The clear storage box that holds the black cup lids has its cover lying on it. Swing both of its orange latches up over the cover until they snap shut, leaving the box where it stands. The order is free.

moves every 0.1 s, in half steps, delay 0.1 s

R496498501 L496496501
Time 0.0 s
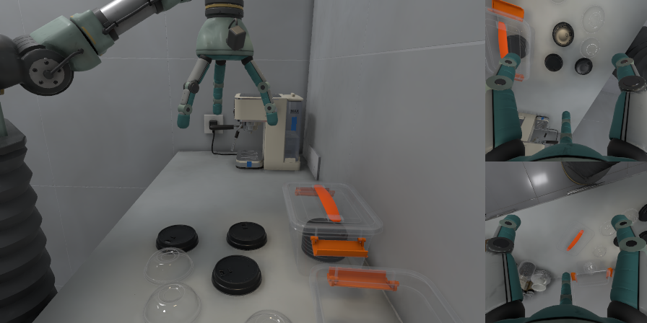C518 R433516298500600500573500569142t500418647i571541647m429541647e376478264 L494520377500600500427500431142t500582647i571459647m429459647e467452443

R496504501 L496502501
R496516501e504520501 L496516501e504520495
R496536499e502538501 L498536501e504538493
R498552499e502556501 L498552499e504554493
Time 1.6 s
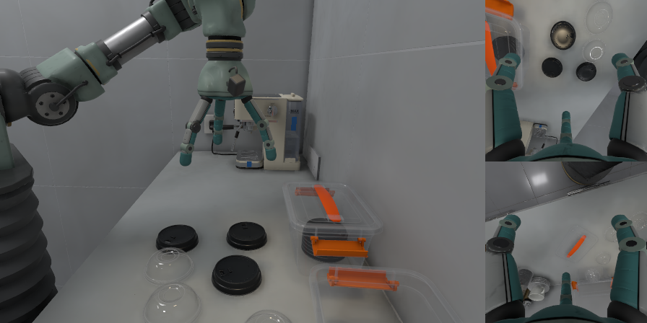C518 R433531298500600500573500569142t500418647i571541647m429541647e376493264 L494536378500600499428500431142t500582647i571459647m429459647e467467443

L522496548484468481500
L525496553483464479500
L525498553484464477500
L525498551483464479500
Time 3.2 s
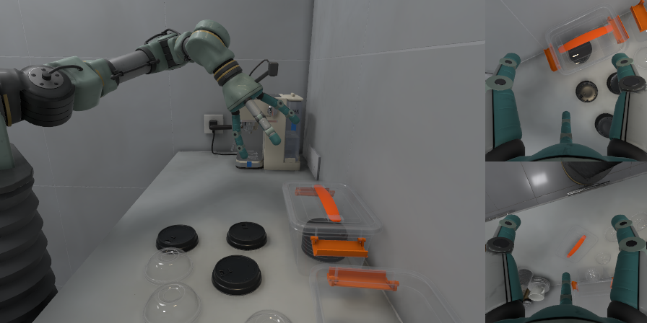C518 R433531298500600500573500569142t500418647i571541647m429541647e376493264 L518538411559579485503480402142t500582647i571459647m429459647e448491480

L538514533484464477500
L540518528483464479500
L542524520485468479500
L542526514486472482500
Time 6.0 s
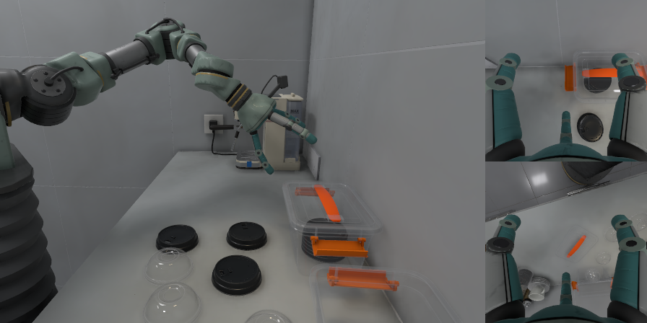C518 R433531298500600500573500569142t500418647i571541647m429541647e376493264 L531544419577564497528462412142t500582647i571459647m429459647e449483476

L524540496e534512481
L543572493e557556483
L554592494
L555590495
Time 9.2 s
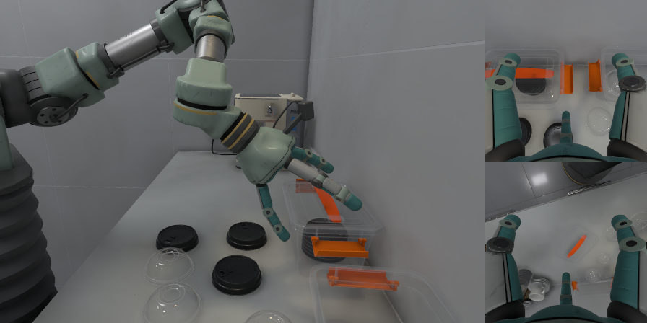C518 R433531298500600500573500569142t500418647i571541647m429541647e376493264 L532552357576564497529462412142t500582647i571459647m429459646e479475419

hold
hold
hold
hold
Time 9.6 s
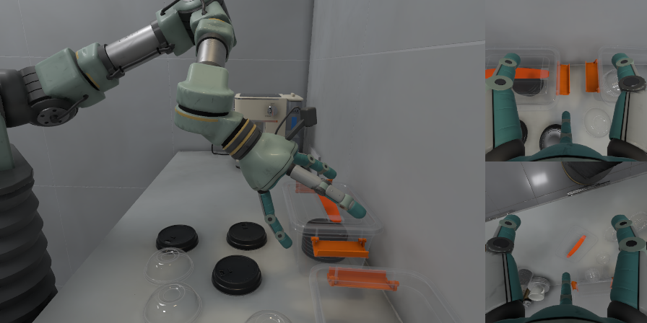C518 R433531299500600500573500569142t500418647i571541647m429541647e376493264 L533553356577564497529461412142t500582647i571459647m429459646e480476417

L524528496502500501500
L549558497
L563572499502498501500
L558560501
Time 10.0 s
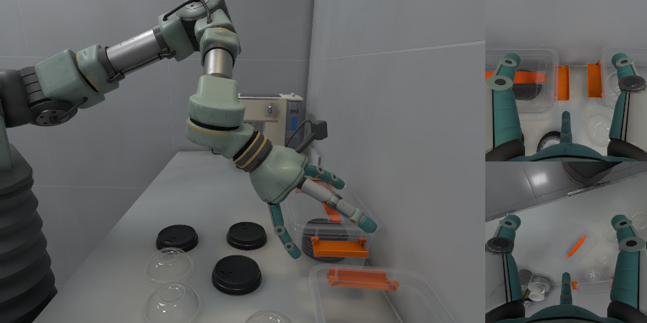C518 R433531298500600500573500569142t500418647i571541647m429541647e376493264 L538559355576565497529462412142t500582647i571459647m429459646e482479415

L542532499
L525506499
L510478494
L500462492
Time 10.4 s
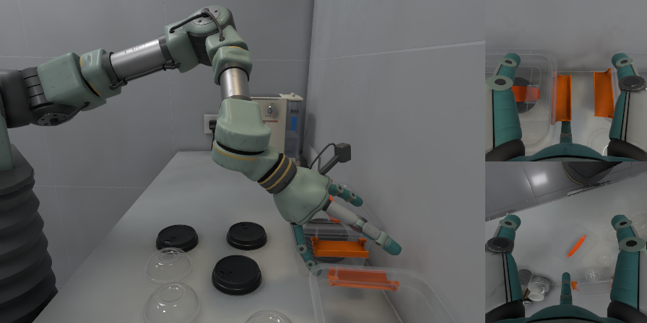C518 R433531298500600500573500569142t500418647i571541647m429541647e376493264 L546565355576565498530462412142t500582647i571459647m429459646e485486412

L496452491
L496450493
L497454497
L498454499
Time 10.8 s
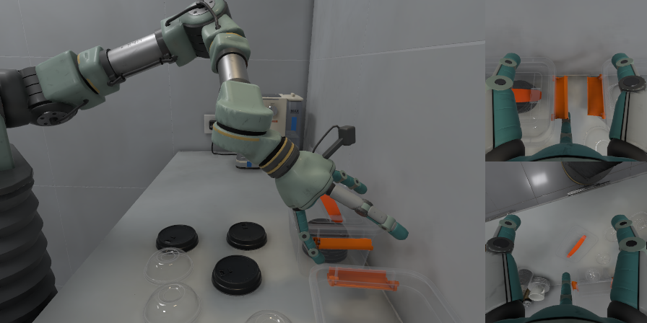C518 R433531298500600500573500569142t500418647i571541647m429541647e375493264 L546558354576565498529462412142t500582647i571459647m429459646e484482412

L494450498
L491448493
L490460493
hold
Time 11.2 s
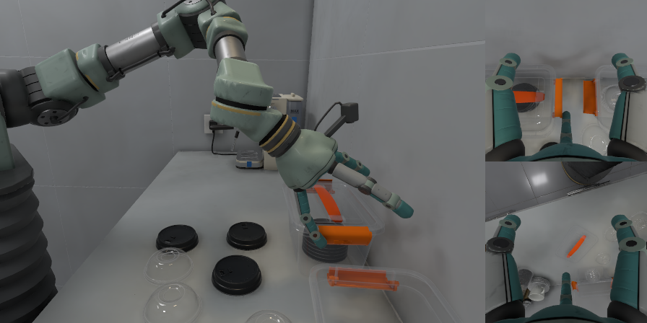C518 R433531298500600500573500569142t500418647i571541647m429541647e376493264 L546550353576565498529462412142t500582647i571459647m429459646e481478413

hold
hold
L498492508495486505500t500496500i496502500m504502500
L496486513491472510500t500488500i489506500m511506500
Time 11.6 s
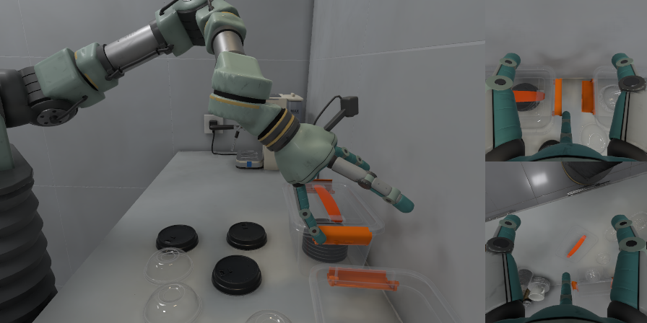C518 R433531298500600500573500569142t500418647i571541647m429541647e376493264 L546548353576565499531462413142t500581647i570459647m430459647e481476413

L493480517486462513500t500488500
L491480518486460513500t500490500i491506500m510506500
L488482520486460515500t500493500i491506500m510506500
L488484522486460515500t500495500i490506500m510506500
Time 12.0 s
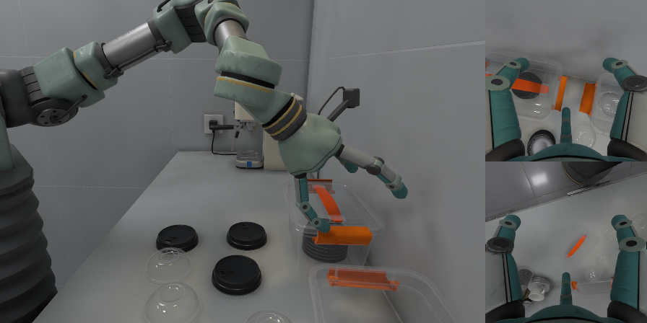C518 R433531298500600500573500569142t500418647i571541647m429541647e376493264 L545546356570571509551459425121t500568647i559466647m441466647e480475411

L486484521486460515500t500495500i490505500m510506500
L486484519487460515500t500494500i491505500m504502500
L487484517487462515500t500493500i496502500m504502500
L490488514487462515500t500492500i497502500m503502500
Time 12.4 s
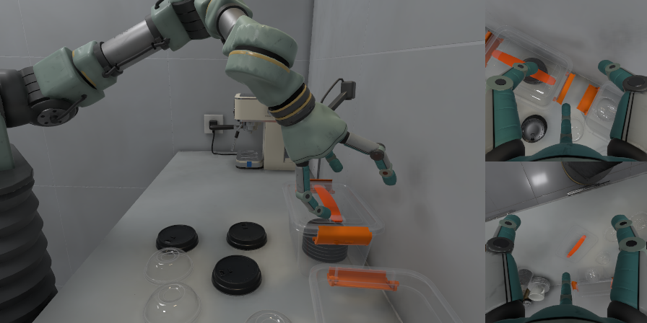C518 R433531298500600500573500569142t500418647i571541647m429541647e376493264 L543544360559578519572459444100t500561647i548472647m451472647e480473410

L495498511486460515500t500501500i497502500
L502508509486460515500t500493500i484509498m515509499
L506514508486460513500t500497500i499500500m501501500e516530473
L506514508486460513500t500495500
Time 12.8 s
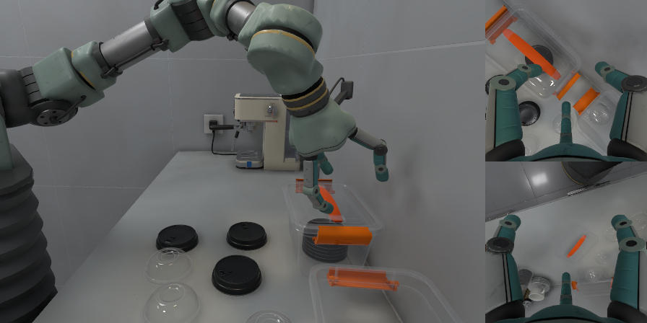C518 R433531298500600500573500569142t500418647i571541647m429541647e376493264 L542545362546585524587462468083t500556647i540477646m459476647e480474407

L504516507486460515500
L502516507486460515500i504498500
L501516504486460515500
L499514504486462513500
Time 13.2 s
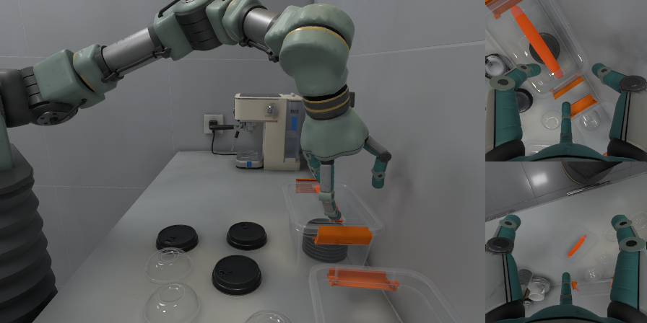C518 R433531298500600500573500569142t500418647i571541647m429541647e376493264 L543549363531591526595469494089t500553647i545474647m454474647e482479404

L499516504487462515500
L498516501487462515500
L498516499486460515500
L496516499486460513500
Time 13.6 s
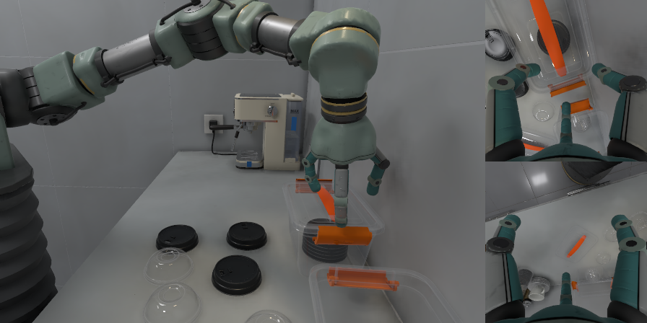C518 R433531298500600500573500569142t500418647i571541647m429541647e376493264 L543552364516596525596479519089t500553647i545474647m454474647e484483400

L494514498486460513500
L492512498486462513500
L494508498491474510500
hold
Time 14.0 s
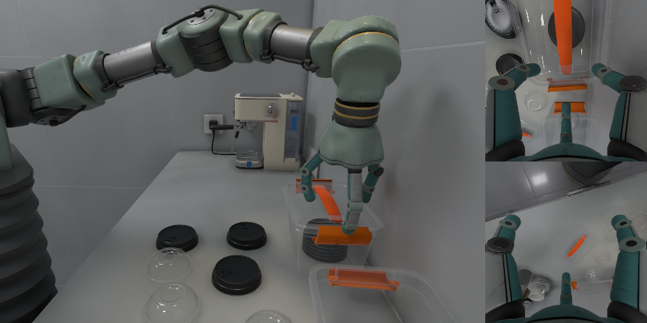C518 R433531298500600500573500569142t500418647i571541647m429541647e376493264 L543555363503598518589489544089t500553647i546474647m454474647e485488396

hold
L494496500
hold
L496500501t500496500i497502500m504502500
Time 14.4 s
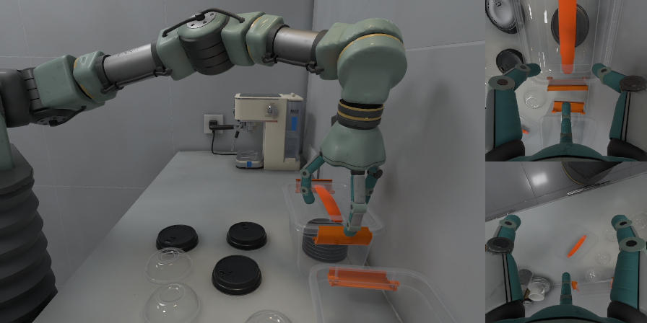C518 R433531298500600500573500569142t500418647i571541647m429541647e376493264 L543556363501598518588491546089t500553647i546474647m454474647e486490395

L499516504498498499500i496502500
L501534504t500496500m504502500e504520485
L500544506t500495500i496502500m504502500e501516480
L499542504t500495500i496503500m504502500e497510472
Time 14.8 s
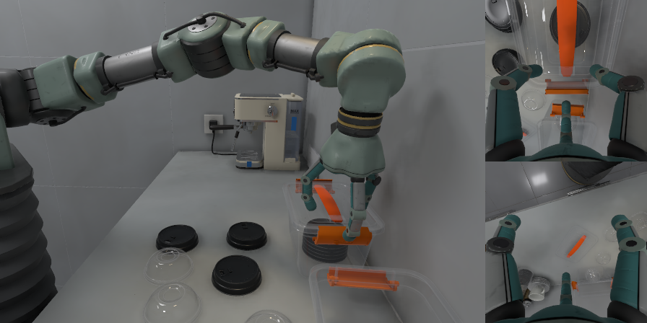C518 R433531298500600500573500569142t500418647i571541647m429541647e376493264 L544561363500599517588492547081t500548647i542476647m458476647e486491394

L496530501t500495500i496503500m504502500e497508474
L496524501t500495500m504502500e498510479
Li495502501m504503500
Lm504503500
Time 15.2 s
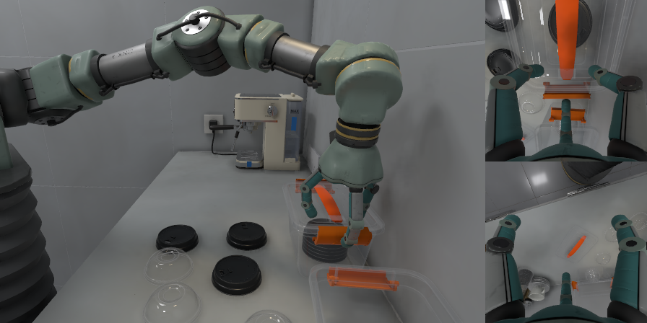C518 R432531298500600500573500569142t500418647i571541647m429541647e376493264 L543563363501598518588491547076t500547647i542478646m463478647e485491391

Lm505503500
Lm505502500
Lm501500500
Lt500494499i492503500m507504498
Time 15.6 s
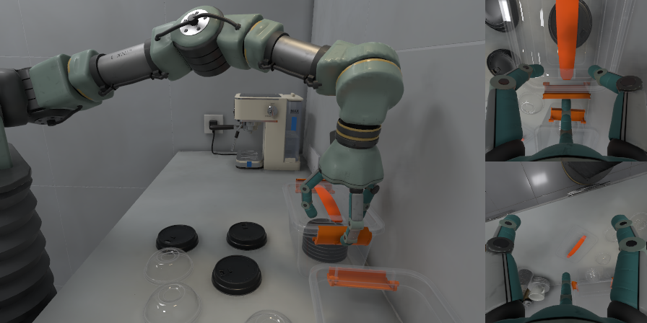C518 R433531298500600500573500569142t500418647i571541647m429541647e376493264 L543563363501598518588490547073t500547647i542478646m466480647e485491390

Lt500483496i479510496m520511493
Lt500473492i467517490m531518486
Lt500472492i464518488m531518485
Lt500475493i471515489m528516486
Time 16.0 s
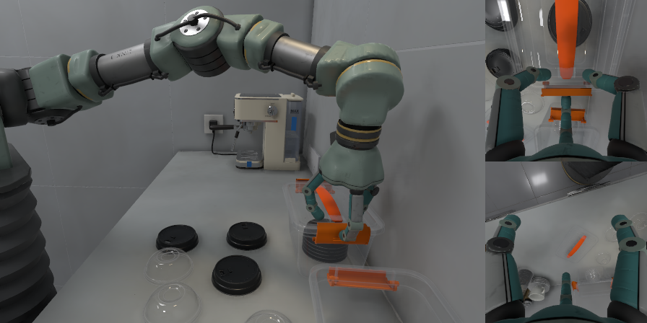C518 R433531298500600500573500569142t500418647i571541647m429541647e376493264 L543563362502598518588490547041t500532643i523488641m477486643e485491390

L495518511t500482496i485508495m525516487
Lt500487498i485505496m524516488
L494516513495500505500i485504495
L494516513489500503500m525516486
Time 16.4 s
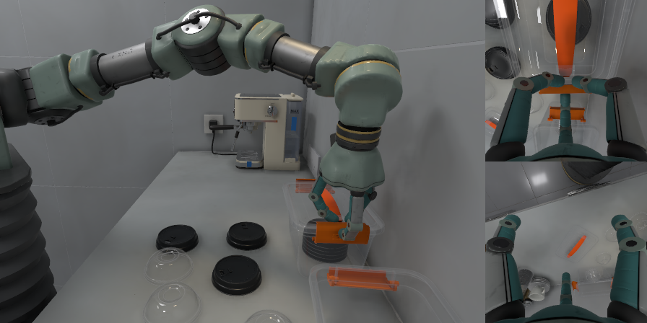C518 R433531298500600500573500569142t500418647i571541647m429541647e376493264 L544563362502599516588490547019t500518640i513497639m482488643e485490391

L495518511484500504500
L495516511484500504500
hold
hold
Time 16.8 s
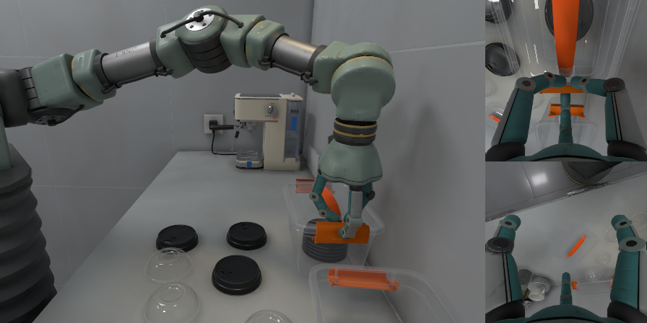C518 R433531298500600500573500569142t500418647i571541647m429541647e376493264 L544563362502600507588495548018t500516640i512499639m482488644e486489397

L495516509
hold
hold
L495506505500500500500t500494498i491501496m520513489
L495496503t500498499i497500499m507505497
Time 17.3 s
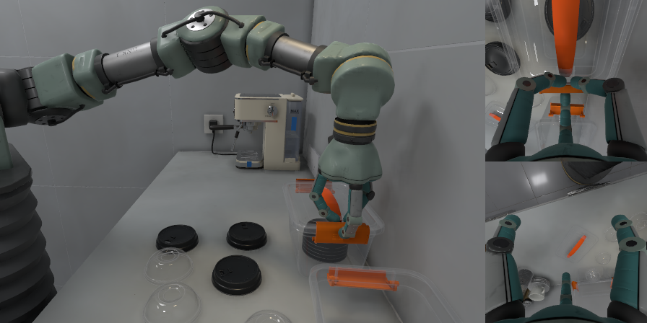C518 R433531298500600500573500569142t500418647i571541647m429541647e376493264 L544563362502600507588495548017t500516640i512499639m482488644e486489398

L496494501t500501500i501500500m499500500
L496492501t500502500i502499500m498499500
L494482500t500503500i503498500m498499500
L493470504498498499500t500504500i505497501m497499500
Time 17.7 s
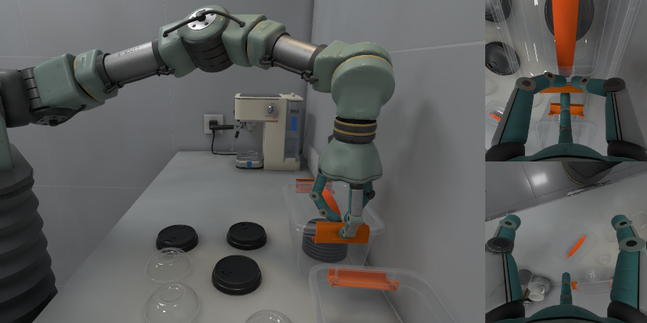C518 R433531298500600500573500569142t500418647i571541647m429541647e376493264 L544563362501600507588496548020t500518640i512499639m480486645e485488398

L487456517496486499500t500517504i516488505m487494501
L482450534494472500500t500527506i525482507m480490502
L479452552491462502500t500528505i527480506m478489501
L482460564491458504500t500519502i519485503
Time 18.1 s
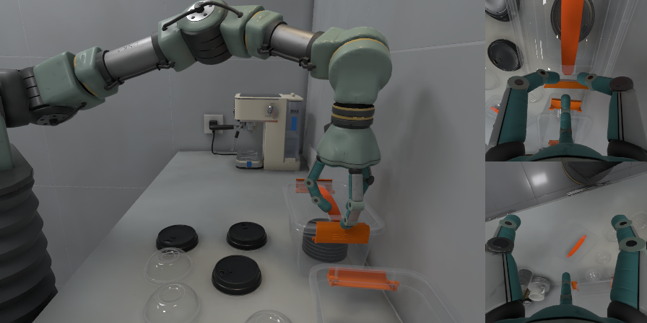C518 R433531298500600500573500569142t500418647i571541647m429541647e375493264 L543557364501600505584496555048t500533644i526489643m470482646e484484402

L487472569491458504500i511491501
L490480572491460504500t500504500m496498500
L492484573493460504500
L494488573493458504500e494510565
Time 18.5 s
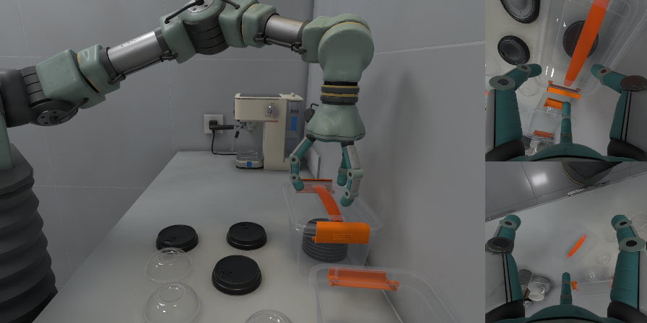C518 R433531298500600500573500569142t500418647i571541647m429541647e376493264 L541552376499600498567502574087t500552646i545474647m455474646e482480416

L496492574493458504500
L496496574491458504500
L499500577491460504500
L502502575491458504500
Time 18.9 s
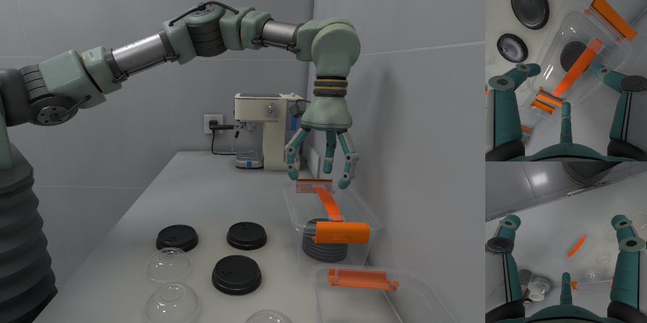C518 R433531298500600500573500569142t500418647i571541647m429541647e375493264 L540550389497600493545508589089t500552646i545474647m454474646e481481429

L504508574491458502500
L507512571491458502500
L511520565493460502500
L515524558493462504500
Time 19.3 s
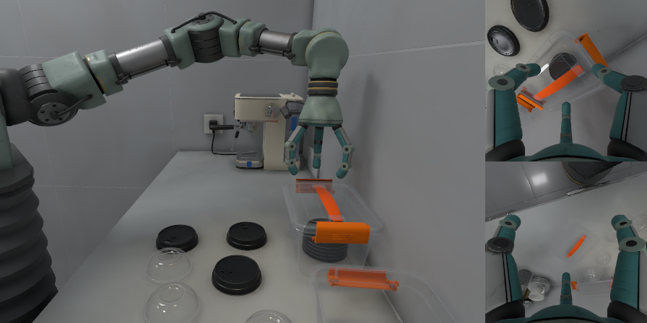C518 R433531298500600500573500569142t500418647i571541647m429541647e375493264 L542552402499599486520514597089t500552646i545474647m454474646e478485441

L510518538495474503500
L503508518
hold
hold
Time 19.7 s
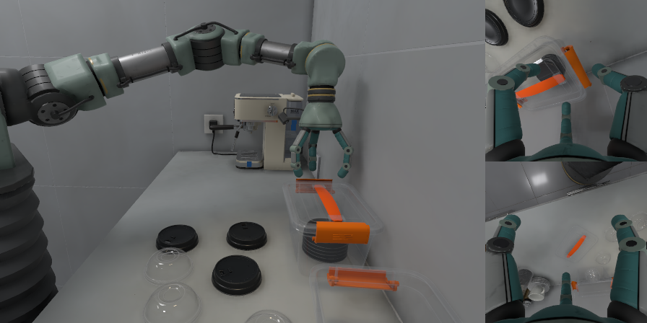C518 R433531298500600500573500569142t500418647i571541647m429541647e375493264 L545556410499598482503518598089t500552646i545474647m454474646e478489444

hold
hold
hold
hold
L494496500
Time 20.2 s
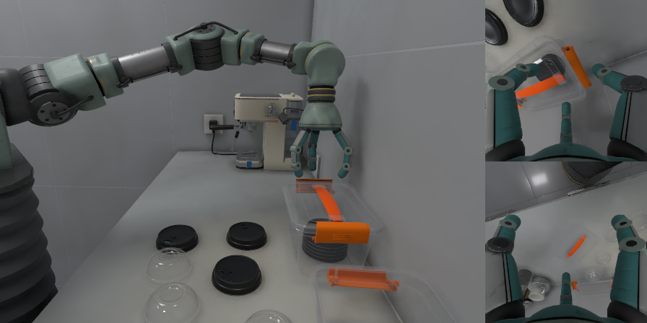C518 R433531298500600500573500569142t500418647i571541647m429541647e375493264 L545556410500598482503518598089t500552646i545474647m454474646e478489444

hold
hold
hold
L496516501502498501500t500495500i496502500m504502500
L496534501m505502500
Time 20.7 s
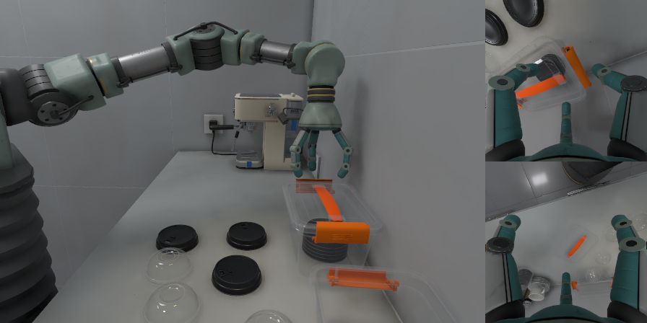C518 R433531298500600500573500569142t500418647i571541647m429541647e375493264 L544556410500598483503517598089t500552646i545474647m454474646e478489444

L496544501502500499500t500495500i496502500m505502500
L496540501502500499500t500495500i496503500m504503500
L496530501t500495500i496503500m504503500
L495524503t500495500i495502500m504502500
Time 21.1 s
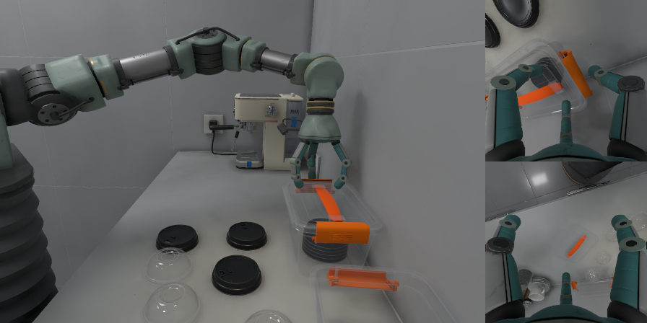C518 R433531298500600500573500569142t500418647i571541647m429541647e375493264 L545562410500599484502516599078t500546646i542477646m459477646e479491444

Lt500495501i495502501
Lt500495500
Lt500495500i495502501
Lt500495500
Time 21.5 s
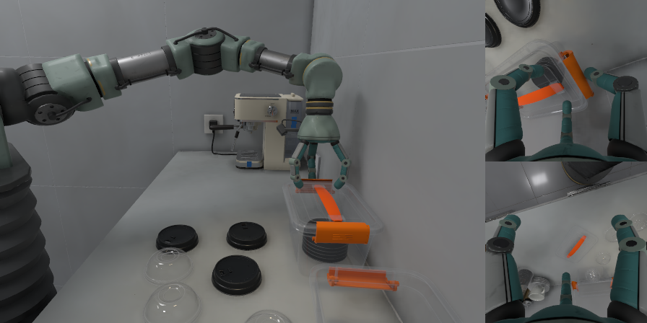C518 R433531298500600500573500569142t500418647i571541647m429541647e376493264 L544563409500598482502518598074t500540647i541478645m458478646e479492444

Lt500499500i495501501
Lt500498500i496501501
Lt500490497i485507499m515507498
Lt500480494i473514494m527514494
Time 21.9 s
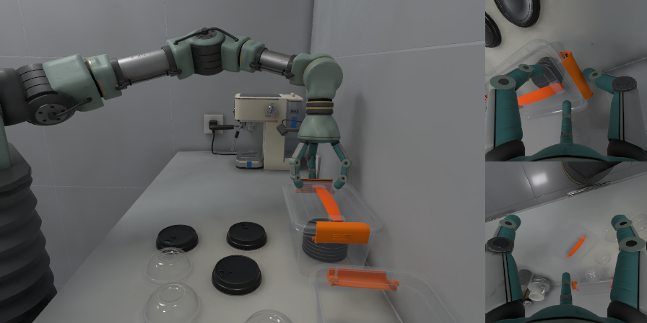C518 R433531298500600500573500569142t500418647i571541647m429541647e376493264 L544563409500598482502518598073t500538647i542477645m458477646e479492444

Lt500474490i464519488m535519488
Lt500480493i472516492m524514493
Lt500479493i480513493m517510494
Lt500481494i489509497m511509497
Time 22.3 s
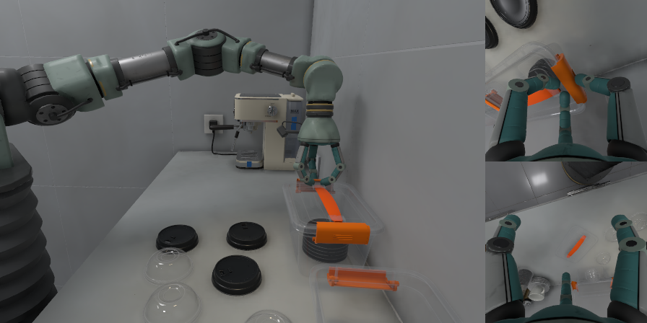C518 R433531299500600500573500569142t500418647i571541647m429541647e376493264 L545564410500599484502516599023t500524642i513489638m486489638e480493444

L494512498508500500500t500479493i489510496m511510496
L496512499516500500500t500479492i490511495m510511495
L497514497520500501500t500479491
L496514499523500500500t500479490
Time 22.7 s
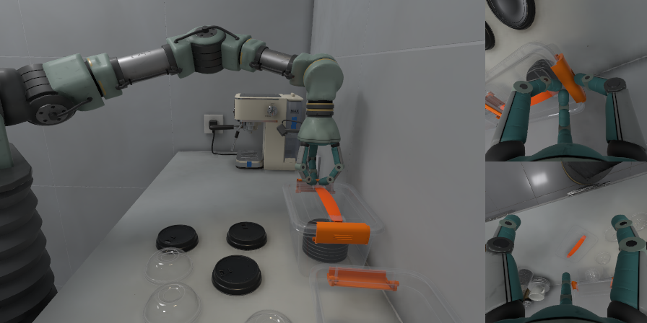C518 R433531298500600500573500569142t500418647i571541647m429541647e376493264 L545564410501599490502510599019t500522644i509489639m489489639e480491442

L496514501523500500500
L496512501523500500500
hold
hold
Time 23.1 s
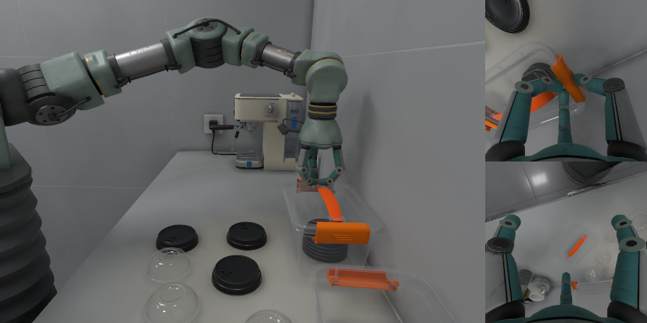C518 R433531298500600500573500569142t500418647i571541647m429541647e376493264 L545564410501600503502497600016t500522645i508490638m491490638e481488436

Lm508509495
hold
hold
L495504503t500480490i494507496m507508496
L494496500500500500500t500496500i507499506m494500506
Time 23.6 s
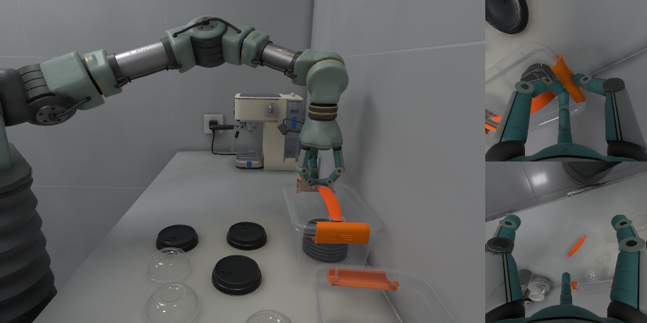C518 R433531298500600500573500569142t500418647i571541647m429541647e376493264 L545564410501600504502496600016t500522645i507490638m491490638e481487435

L494494500t500530508i538481514m463482514
L494492500t500554504i557470510m443470509
L493488502t500555500i558470505m442470505e502506499
L491486502t500533495i559470493m444471492e501502498
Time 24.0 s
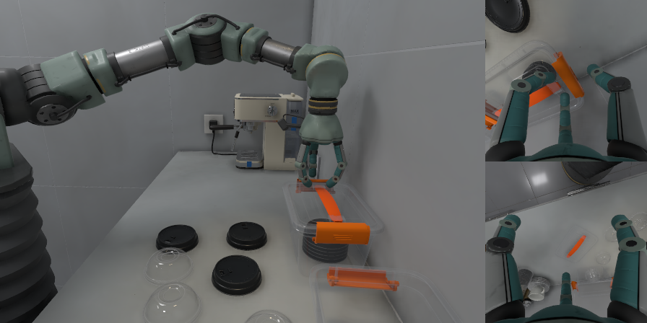C518 R433531298500600500573500569142t500418647i571541647m429541647e376493264 L544560410502600503502497600077t500558652i530480651m462475652e480485436

L484460498502498501500t500516495i553474482m461481483
L471420492i541481480m468486483
L447396489i539485479m469490485
L424398489i497502502m504503503
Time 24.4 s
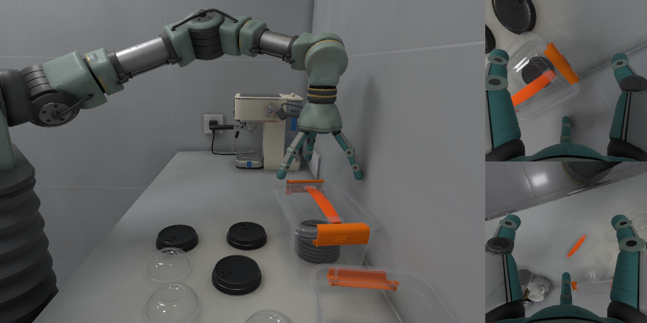C518 R434531298499600500573500569142t500418647i571541647m429541647e376493264 L542553409501600504501496600142t500583646i587450637m415452639e478482438

L408412487i482509511m514508509
L400430487t500499500i479511513m517508510
L394446485m510505505
L390456484t500498501
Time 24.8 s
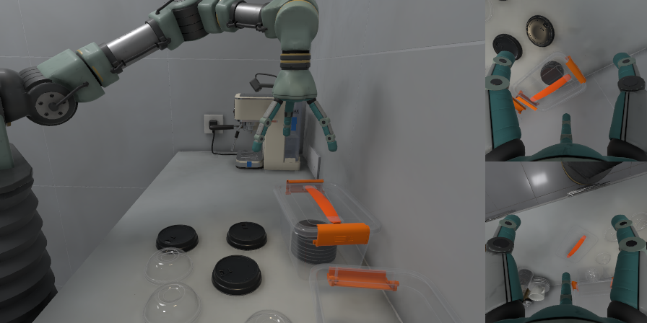C518 R433531298500600500573500569142t500418647i571541647m429541647e375493264 L524537406502600504501496600142t500583646i573458645m427458646e467470448

L388464485m502501501e459482543
L388470485
L394476487
L406482488
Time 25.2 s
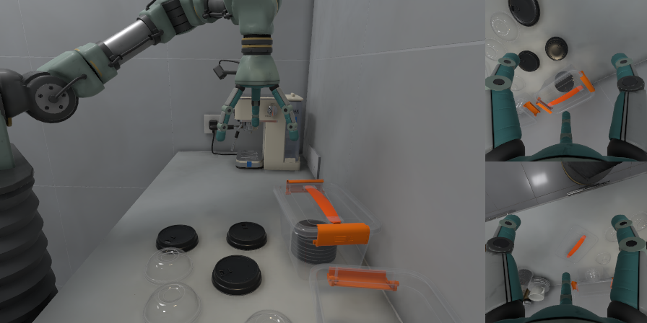C518 R433531298500600500573500569142t500418647i571541647m429541647e376493264 L507532404502600504501496600142t500582647i572459646m429459646e460468455

L438490493
L470494496
hold
hold
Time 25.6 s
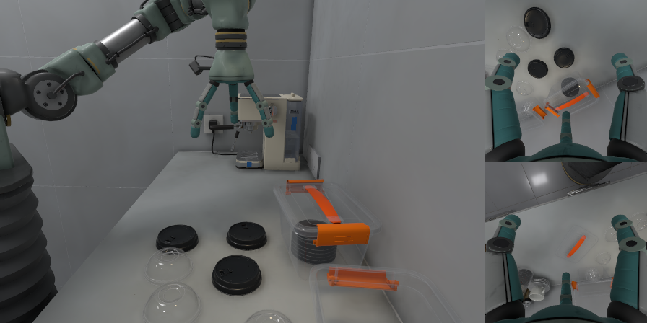C518 R433531298500600500573500569142t500418647i571541647m429541647e376493264 L497530402502600504501496600142t500582647i572459646m429459647e456467459

hold
hold
hold
hold
